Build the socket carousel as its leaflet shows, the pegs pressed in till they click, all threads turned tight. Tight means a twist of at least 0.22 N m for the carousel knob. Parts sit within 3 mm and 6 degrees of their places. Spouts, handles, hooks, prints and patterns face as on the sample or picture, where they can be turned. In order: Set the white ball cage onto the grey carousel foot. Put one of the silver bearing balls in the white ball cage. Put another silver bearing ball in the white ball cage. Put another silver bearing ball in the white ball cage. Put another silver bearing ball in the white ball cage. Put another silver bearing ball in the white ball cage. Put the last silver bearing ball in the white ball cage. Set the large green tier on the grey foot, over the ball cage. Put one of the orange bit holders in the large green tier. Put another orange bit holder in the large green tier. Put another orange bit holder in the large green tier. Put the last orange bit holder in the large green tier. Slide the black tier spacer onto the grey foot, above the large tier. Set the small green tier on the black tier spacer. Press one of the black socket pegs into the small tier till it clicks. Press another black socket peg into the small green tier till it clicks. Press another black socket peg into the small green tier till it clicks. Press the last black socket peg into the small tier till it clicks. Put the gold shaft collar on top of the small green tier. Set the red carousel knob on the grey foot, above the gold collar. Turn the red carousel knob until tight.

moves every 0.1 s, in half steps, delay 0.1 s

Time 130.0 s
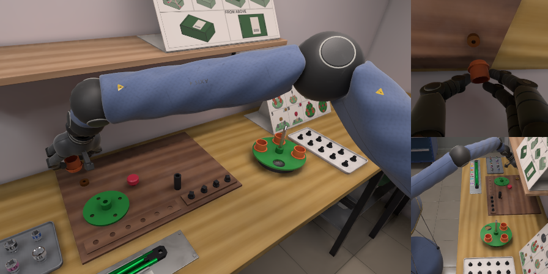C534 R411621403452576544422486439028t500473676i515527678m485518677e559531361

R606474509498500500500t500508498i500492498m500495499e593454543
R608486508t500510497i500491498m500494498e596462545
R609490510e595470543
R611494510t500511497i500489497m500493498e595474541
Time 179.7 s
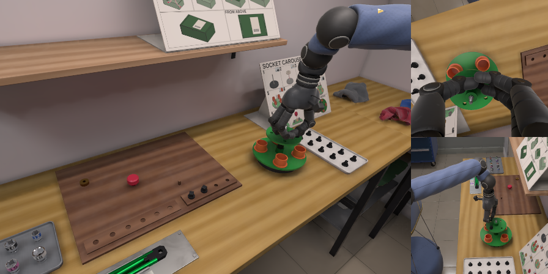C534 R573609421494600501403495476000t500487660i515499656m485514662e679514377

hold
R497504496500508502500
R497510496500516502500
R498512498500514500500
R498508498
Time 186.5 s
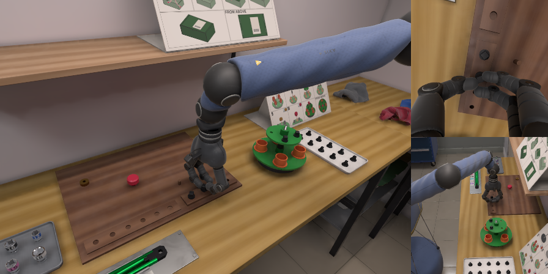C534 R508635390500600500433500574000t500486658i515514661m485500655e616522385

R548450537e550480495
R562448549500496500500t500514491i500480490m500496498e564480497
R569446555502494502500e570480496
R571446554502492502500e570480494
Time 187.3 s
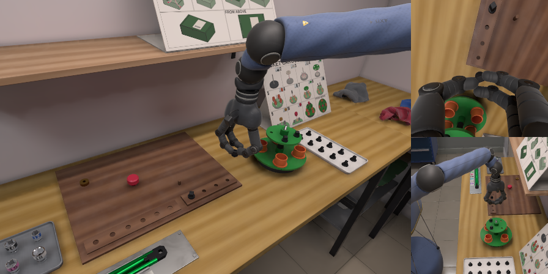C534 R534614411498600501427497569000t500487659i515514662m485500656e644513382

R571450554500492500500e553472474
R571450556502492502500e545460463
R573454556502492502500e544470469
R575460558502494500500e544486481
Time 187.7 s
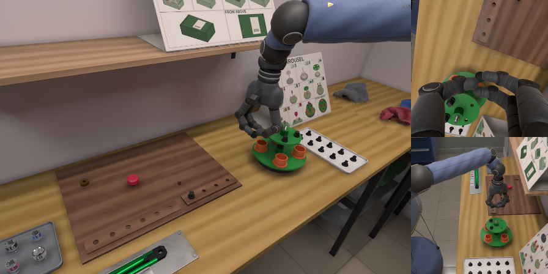C534 R550604423496600501423496564000t500487659i515514662m485500656e656506375

R578474561502494500500e543500492
R578486561502494500500e544506498
R577508557502494500500e543516506
R570526552502494500500
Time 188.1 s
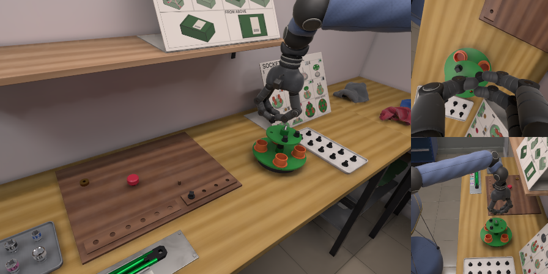C534 R566600436495600502421495561000t500487659i515514662m485499656e666507374

R555542542502496500500e539540529
R539542531
R520526513
R504506501
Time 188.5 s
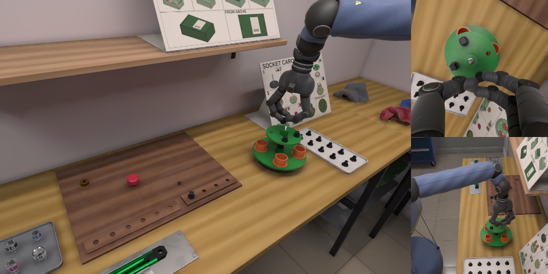C534 R578608445494600502419494559000t500487659i515514662m485499656e672513378

hold
hold
R500506498500492500500
R500512498500484500500t500515491i500480488
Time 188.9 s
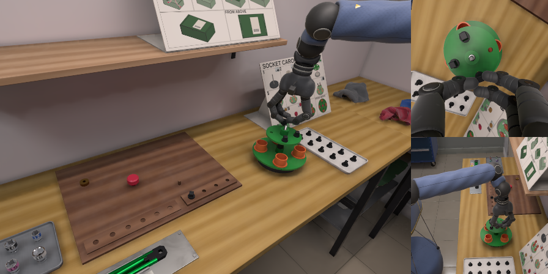C534 R578609445495600502419494558000t500487659i515514662m485499656e672513378

R500512498500486500500
R499506496
R499506496
R500508498
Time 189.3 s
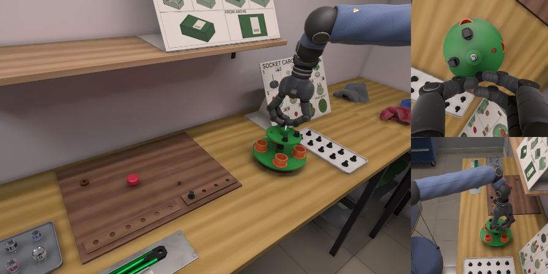C534 R578611445494600502415494552000t500487660i515514662m485500656e672514379

R500512498
R500514498
R500518498
R500522500
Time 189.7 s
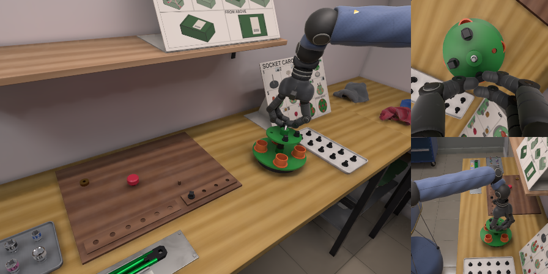C534 R578612444494600502415494552000t500487659i515514662m485500656e673515380

R500520500
Rt500516490i500481491
hold
hold
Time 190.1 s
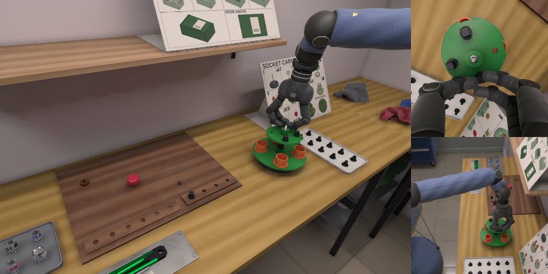C534 R577614445494600502415494552000t500487659i515514661m485499656e673516380

R500502498t500508495i500490496m500498499
R500496498t500499500i500499500m500499500
R500492498t500498500i500501500m500502500
R500490498t500497500i500503500m500503500
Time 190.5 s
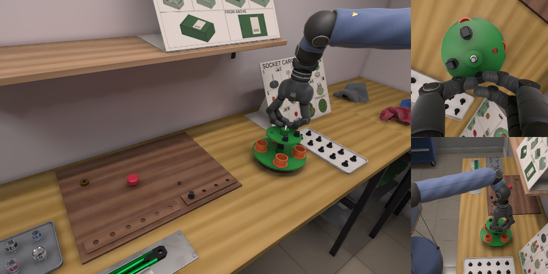C534 R577614445494600501415494552000t500486659i515514662m485499656e673516380

R500490498t500496500i500504500m500505500
R498490498t500492500i500508499m500513502
R497482496t500493499m500517503e493492495
R497470494t500496499i500503499m500515503e491486491
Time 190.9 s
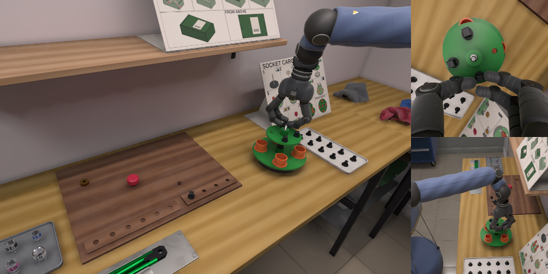C534 R577612445494600502415494552012t500480659i515520661m485508657e672514379

R484454484e484482488
R465444471m500505501e472478486
R443442456m500502501e457472484
R427444442500498498500e447470484
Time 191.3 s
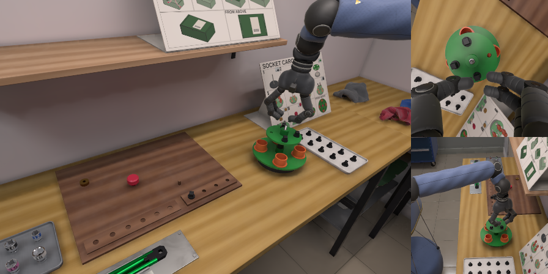C534 R573603441494600502415494552022t500477658i515522660m485520659e667509375

R415460434500496498500e442476490
R411484430500496498500e441488499
R413508430500496498500e442498506
R413524430498496498500e443506510
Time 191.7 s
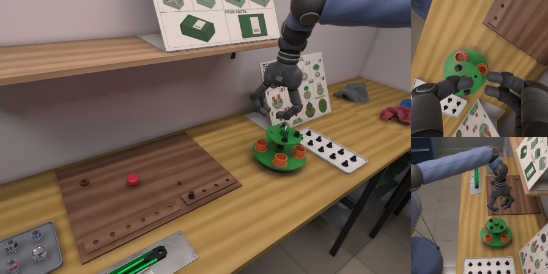C534 R555597428496600502413495550022t500477658i515522660m485521660e655504373

R415532432498496498500e443510514
R415540432e440514517
R415540432500496500500e440516517
R417542431500494500500e436520516
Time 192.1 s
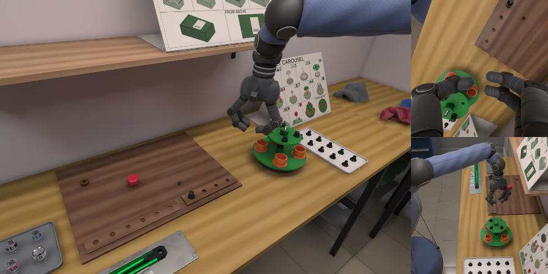C534 R537605414498600501412497548022t500477658i515522660m485521660e641506375

R417540433e431520514
R415542434498496500500e427520511
R418540435498496500500
R420542435498496498500
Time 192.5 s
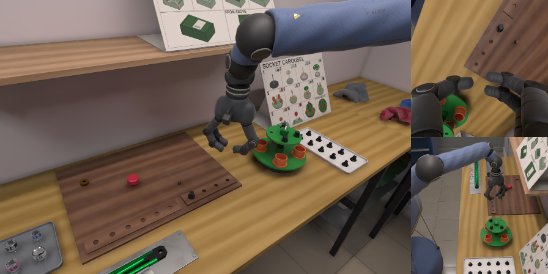C534 R519614400499600501410499545022t500477658i515522660m485521660e625509377

R420542435e420524504
R422546437500498500500e421524502
R433546445e434528506
R452542461e451530509
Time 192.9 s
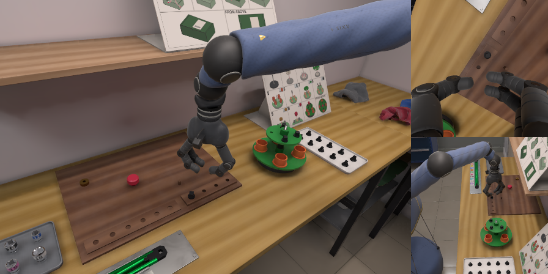C534 R502624387500600500410500543022t500477658i515522660m485521660e608513377

R477526479
hold
hold
R500496498
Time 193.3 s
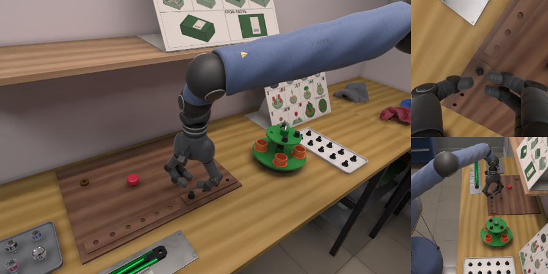C534 R497629383500600500410500543022t500477658i515522660m485521660e606516377

R498502498t500504500i500495499m500496500
R498522498t500505500m500495500
R498542498i500495499
R500542498t500503500i500495500m500495500
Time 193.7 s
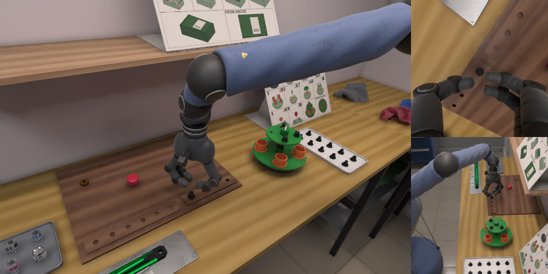C534 R497632383500600500410499543014t500481658i515518660m485517660e605518380

R500526498t500503500i500495500m500495500
R500510498t500503500i500496500m500495500
R499504496t500504500i500495500m500495500
Rt500499500i500501500m500495500
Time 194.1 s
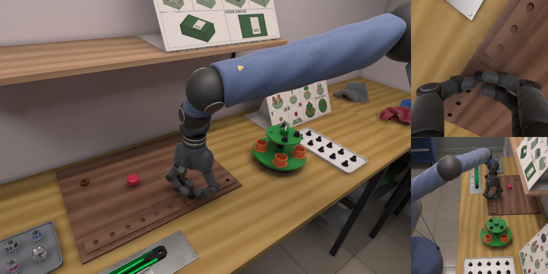C534 R497637383500600500410499543006t500484658i515513660m485512660e604521381

R500500498t500499500i500500501m500499500
Rt500504497i500496497m500497498
Rt500511494i500491495m500494495
Rt500514492i500488493m500491494
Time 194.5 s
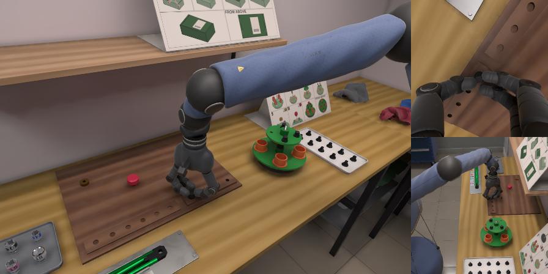C534 R497638383500600500410499543004t500485658i515513660m485508659e604521381

hold
Rt500513492i500485492m500495498
R500488498t500513492i500484492e499494494
R502476500i500483492m500497500e503488492
